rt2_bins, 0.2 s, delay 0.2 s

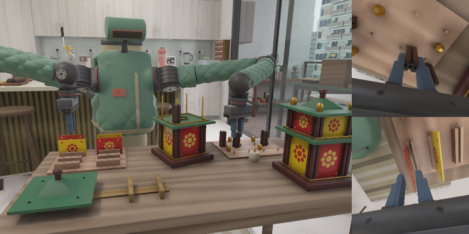R 495 -244 861, 0 0 -100, 99 -10 0, 20. L 613 395 825, 0 0 -100, 20 -98 0, 20. Camera 1490 -108 1115, -94 26 -22, 27 96 1

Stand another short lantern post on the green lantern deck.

0 128 128 128 128 128 128 209 128 127 145 128 128 128 254
